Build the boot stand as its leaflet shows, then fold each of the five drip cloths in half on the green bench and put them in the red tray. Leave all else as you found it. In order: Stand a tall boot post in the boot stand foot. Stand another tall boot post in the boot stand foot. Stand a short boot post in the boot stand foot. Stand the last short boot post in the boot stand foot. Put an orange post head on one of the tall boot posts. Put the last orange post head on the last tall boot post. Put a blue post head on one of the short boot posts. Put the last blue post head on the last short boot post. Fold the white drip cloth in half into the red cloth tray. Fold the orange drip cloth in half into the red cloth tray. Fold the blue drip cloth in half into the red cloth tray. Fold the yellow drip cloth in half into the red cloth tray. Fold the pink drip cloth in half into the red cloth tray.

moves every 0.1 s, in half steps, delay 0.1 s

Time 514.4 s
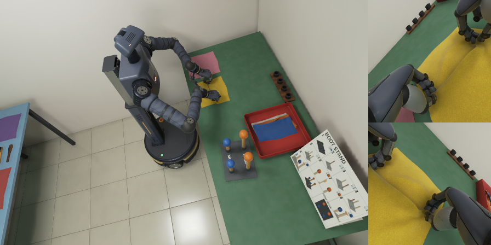C557 R481867511499600500593500536000t517548621i523561624m506564624r490543556l478542551e444800424 L472867555501600500400501505000t516464622i523449623m507453624r490459558l479460552e412823630

Li501501501
Li501503501
Li500504500r500500501
Rt500508497 Lt499500500m500499500
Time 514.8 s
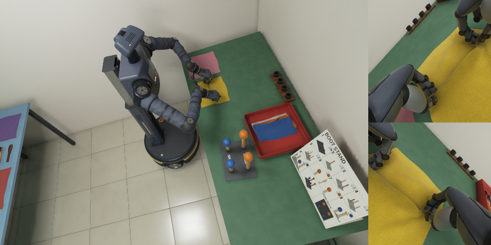C557 R481867511499600500593500536000t517548621i523561624m506564624r490543556l478542551e444800424 L472867555501600500400501505003t516468624i523449625m506449625r490460565l479461560e413823630

Lt500493499i499502499m499503499r500500499l500500499
Ri499495499 Lt501486496i498504497m499506497r500500497l501500497
Lt501482495i498506497m499508497
Ri499494498m500495498 Lm500506497r500500497l501499497
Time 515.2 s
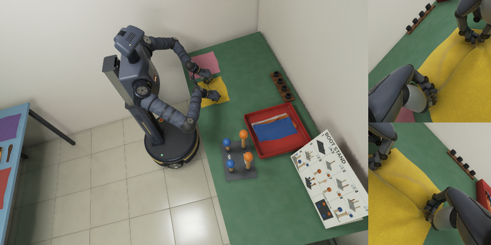C557 R481867511499600500593500536000t517548621i523562625m506564624r490543556l478542551e444800424 L472867555501600500400501505001t515467624i523452625m506450624r490460565l478461559e413823630

Lr500500497l501499497
Li498507497m500507497
R500498500 L502500501t501485495i498508497m499507497r500500497l500500498
R500496500500502500500 L504496501500502500500r500500497l500500498
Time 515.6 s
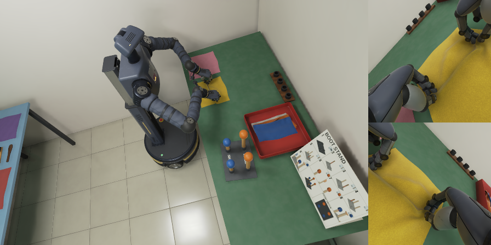C557 R481867511499600500593500536000t517548621i523561625m506564624r490543556l478542551e444800424 L472867555501600500400501505000t515464624i524451625m507452624r490460561l479460555e412823630

R498492499 L504492501499502502500l500500498
R497490501500502500500 L504488501499502502500t501484494m499507496r500499498l500499498
R497486501 L504484500l500499498
R499484502500502500500 L506482500500502500500i497507497r499499498
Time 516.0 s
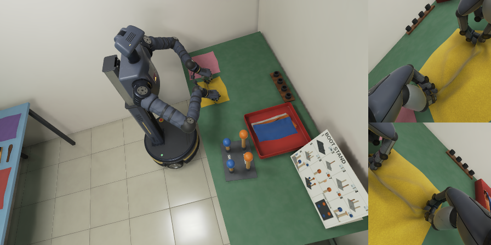C557 R480866511499600500594501535000t517548621i523561625m506563624r490543556l478542551e444800424 L472866555500600500400500506000t515464624i524452625m507452625r490460558l479460553e413822631

R504482500 L506482500r499499499l500499499
R504482500501498498500 L506482502501500498500
R504482501 L506480502501498498500m498507496r500498499
R504482501499498497500 L504482501
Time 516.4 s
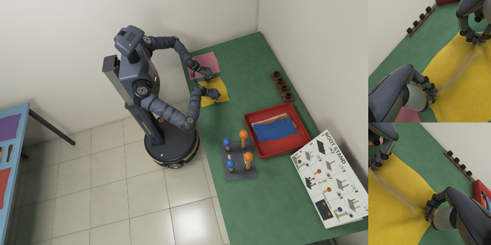C557 R481862511500600500594500534000t517548621i523561625m506563624r490543556l478542551e445798423 L474863555500600500400500507000t516463624i524452625m507452624r490459557l478459551e414821631

R504484501 L503484499500498500500
R504488501501498498500 L502488501501498498500
R502492501 L502492501
R503496499 L502496501
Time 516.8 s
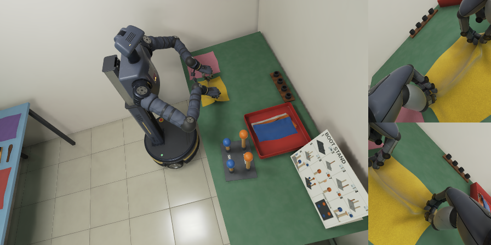C557 R482859511501600500593499536000t517548621i523561625m506563624r490543556l478542551e445797423 L475859556501600500400501505000t515463624i524452625m506452624r490457556l478458551e416820630

hold
R500500500
hold
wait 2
R500494500 L502494501
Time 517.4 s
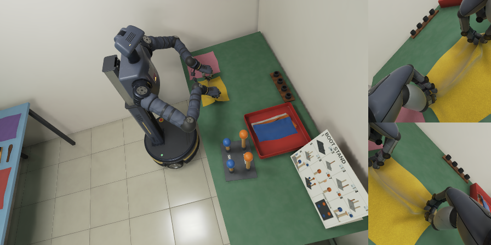C557 R482858511502600500593498536000t517548621i523561625m506563624r490543556l478542551e445797423 L475858556502600500400502505000t515463624i524452625m506452624r490457556l478458551e416820630

R502490501 L502490501
R504484500499500497500 L504484501501500498500
R506480500500500496500 L504480500501498496500
R508474501 L506474500
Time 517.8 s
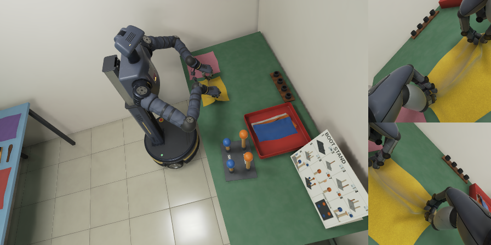C557 R482856511502600500593498536000t517548621i523561625m506563624r490543556l478542551e445796423 L475856556502600500400502505000t515463624i524452625m506452624r490457556l478458551e416820630

R508470501501498496500e505480498 L508470501500500496500
R510464502502498494500 L510464502500500494500
R514462503500500494500 L511462504502500494500
R518462504500500494500 L518462503502500494500e517480500
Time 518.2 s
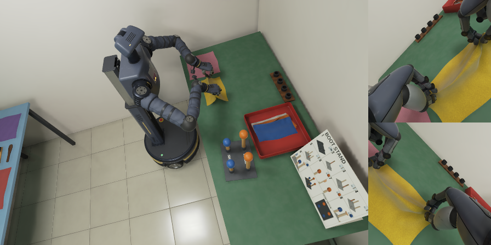C557 R484851511505600501593495537000t517548621i523561625m506563624r490543556l478542551e446792422 L477851556505600501400505504000t515463624i524452625m506452624r490457556l478458551e418818630

R524464505502498494500 L524466505500500494500
R530470505502498494500 L528470504500498496500
R534474506500500496500 L531474508501498496500
R536476507500500496500 L536476507502498494500
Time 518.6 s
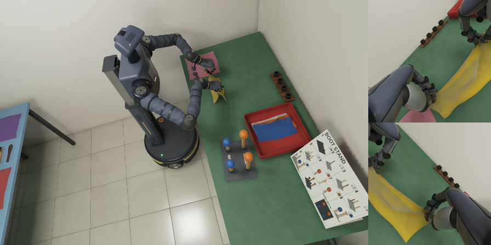C557 R490843512510599502592490537000t517548621i523561625m506563624r490543556l478542551e447789423 L482843557510600501401510504000t515463624i524452625m506452624r490457556l478458551e421815630

R538478506502500494500 L536478507
R538480508502498494500 L537480505500500496500
R538480508 L537480505500500494500
R534482506500500496500e510486512 L532482506
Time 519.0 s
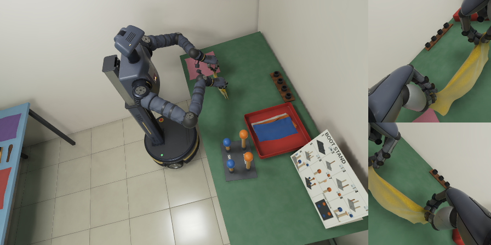C557 R498838514513599503592487538000t517548621i523561625m506563624r490543556l478542551e449787425 L490838558513599502401512503000t515463624i524452625m506452624r490457556l478458551e424812629

R530484505500500494500e508484507 L529484507501498496500
R524488505e506490507 L524486505
R520490503501500498500e504496506 L518488503500500496500
R514492503 L515490501
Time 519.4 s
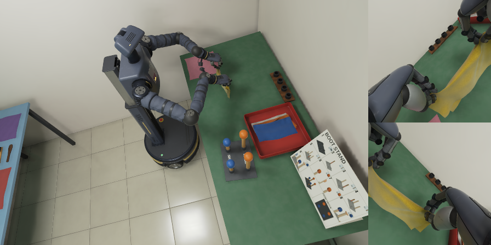C557 R505834515516599503591484538000t517548621i523561625m506563624r490543556l478542551e451785427 L496835560515599503401515502000t515463624i524452625m506452624r490457556l478458551e427811628

R510494502501500498500 L509494504501500498500
R506496502
L500500500
hold
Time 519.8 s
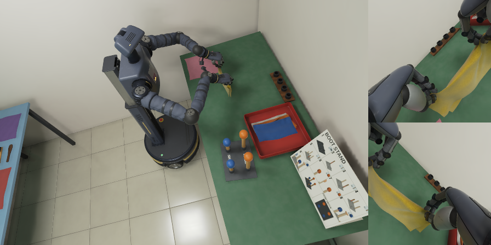C557 R507833516517599503591483538000t517548621i523561625m506563624r490543556l478542551e452784428 L499833560517599503401517503000t515463624i524452625m506452624r490457556l478458551e427810628

hold
hold
L500500500
hold
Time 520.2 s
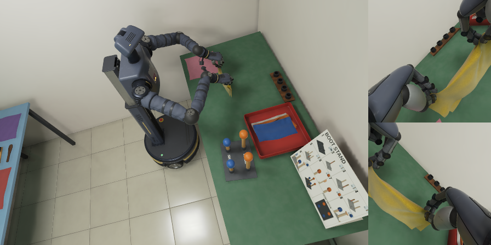C557 R507833516517598503591483538000t517548621i523561625m506563624r490543556l478542551e452784428 L499833560517599503401517503000t515463624i524452625m506452624r490457556l478458551e427810628

hold
hold
hold
hold
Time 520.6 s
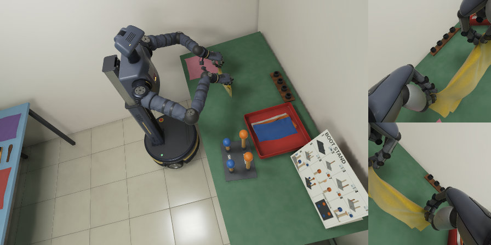C557 R507833516517598503591483538000t517548621i523561625m506563624r490543556l478542551e452784428 L499833560517599503401517503000t515463624i524452625m506452624r490457556l478458551e427810628

hold
R494502498 L494502498
R488504498 L488502498
R480506497501500498500 L480504497501500498500
R474508495 L476504495500500496500
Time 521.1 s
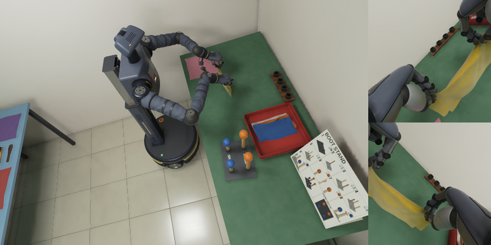C557 R506834516517598503591483538000t517548621i523561625m506563624r490543556l478542551e451785427 L498834560517599503401517503000t515463624i524452625m506452624r490457556l478458551e427810628

R468514494501500496500 L470510495
R466520494 L466516494501500498500
R466524494499500497500 L466522494501500496500e486508508
R466526494499500497500 L468526494
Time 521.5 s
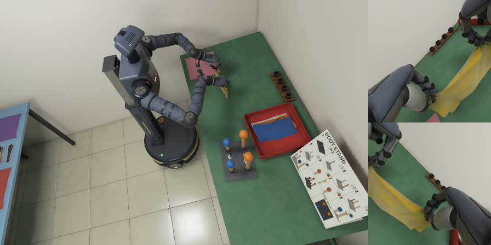C557 R500837514519598504591481538000t517548621i523561625m506563624r490543556l478542551e449788424 L492836559519598503402519503000t515463624i524452625m506452624r490457556l478458551e424813629

R466526494501498498500 L468528494501500498500
R468526494501500498500 L466526494501500498500
R470526495501500498500 L468526494
R470528495 L470528495501500498500
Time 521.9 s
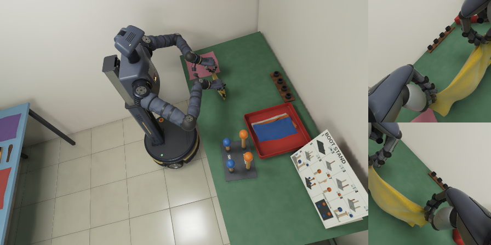C557 R493842513521598504590479538000t517548621i523561625m506563624r490543556l478542551e446792422 L485841557521598504402521503000t515463624i524452625m506452624r490457556l478458551e421815630

R470530495e490514492 L472530496
R472530494e491512495 L472530494
R472530494e489516494 L472532494499500502500
R472532494e489518496 L472532496
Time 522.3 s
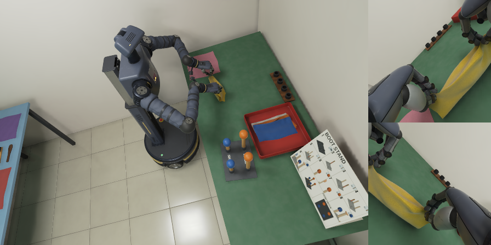C557 R487848512522598504590479538000t517548621i523561625m506563624r490543556l478542551e444795420 L479847556522597504403522503000t515463624i524452625m506452624r490457556l478458551e417819631

R472530496 L472532496
R472530496 L472532494
R472532496499500502500 L472530494
R474530495 L472530494499500502500
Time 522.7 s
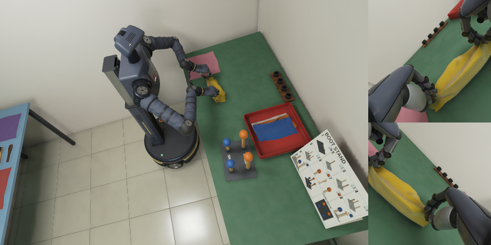C557 R481855511521598504590479538000t517548621i523561625m506563624r490543556l478542551e442799419 L473854555521598504402521503000t515463624i524452625m506452624r490457556l478458551e413822631

R474530495499500502500 L472532496
R472528494 L474530496499500502500
R474524495499500504500 L476526495499500504500
R480518497 L480520497500500504500
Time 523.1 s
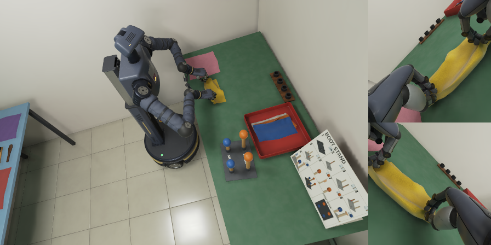C557 R475861510520598504590480538000t517548621i523561625m506563624r490543556l478542551e439803419 L467861554520598504402520503000t515463624i524452625m506452624r490457556l478458551e409825631

R485512499500500504500 L486516497500500504500e500502500
R490510498 L490510498
R494506498499500502500 L494504500499500502500
Li497508497
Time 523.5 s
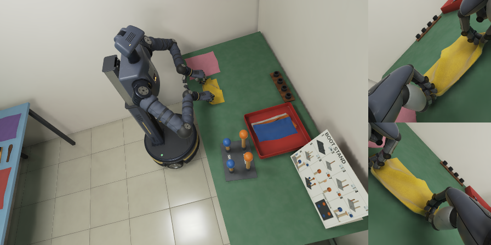C557 R472864509518598504591482538000t517548621i523561625m506563624r490543556l478542551e438805418 L463864553518598503402518503000t515463624i524452625m506452624r490457556l478458551e408826631

hold
hold
hold
Lm500507497
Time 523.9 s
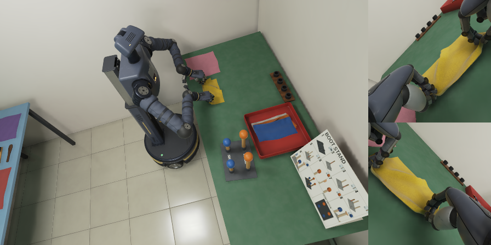C557 R471865509517598503591483538000t517548621i523561625m506563624r490543556l478542551e438805418 L463865553517598503402517503000t515464624i524452625m506452624r490457556l478458551e407826631

R498500499
R496500500499500502500 L496502499499500502500
R492500499499500504500e504492500 L492502499t502483494m498508496
R488500498500500504500 L487502500499500504500
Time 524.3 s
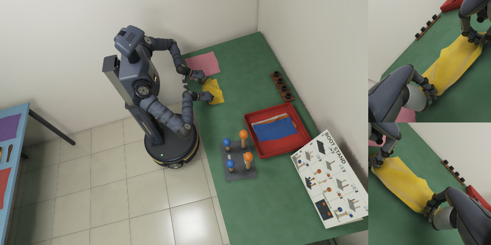C557 R470865509516599503591484538000t517548621i523561625m506563624r490543556l478542551e438805418 L462865553516599503401516503000t515464624i524453625m507453625r490457556l478458551e407826631

R484502496500500504500 L484502498500500506500
R482502496498500506500 L482502497500500506500
R480502497497500507500 L481500495500500506500
R480502497500500506500 L480502497498500506500
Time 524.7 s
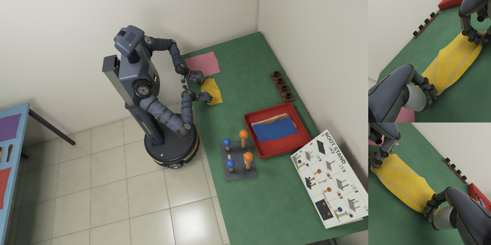C557 R467865508513599502591487538000t517548621i523561625m506563624r490543556l478542551e438804418 L459865553513599502401513503000t515464624i523453625m505453625r490457556l478458551e407827631

R482502496500500506500 L482502497498500506500
R484502496498500506500 L484502498500500506500
R486500497498500506500 L486500497500500506500
R488500498 L488500498
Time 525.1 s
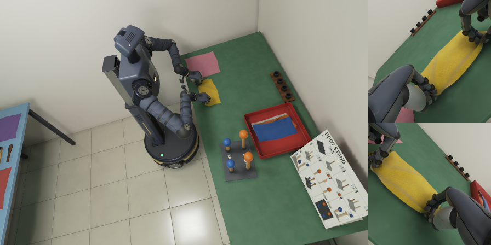C557 R463865507508600501592492538000t517548621i523561625m506563624r490543556l478542551e437804417 L455866552508600502400508502000t515464624i523453625m505453625r490457556l478458551e406827631

R494500500 L494500500499500502500
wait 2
L500500500
hold
L498502499499502502500
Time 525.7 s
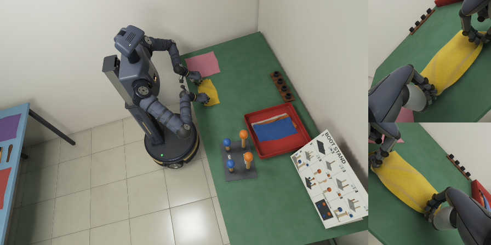C557 R462866507507600501592493538000t517548621i523561625m506563624r490543556l478542551e437805417 L454866552507600501400507502000t515464624i523453625m505453625r490457556l478458551e405827630

L498504499499504508500
L498504499499502508500
L498506499
L496506499
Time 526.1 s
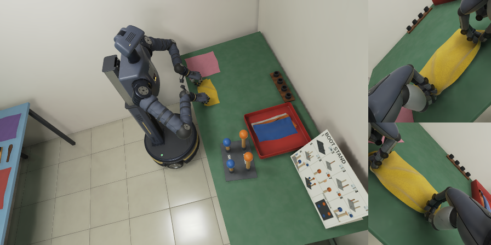C557 R462866507507600501592493538000t517548621i523561625m506563624r490543556l478542551e437805417 L453866552504600501400504504000t515464624i523453625m505453625r490457556l478458551e406827631

L496504500
L496504500
hold
hold
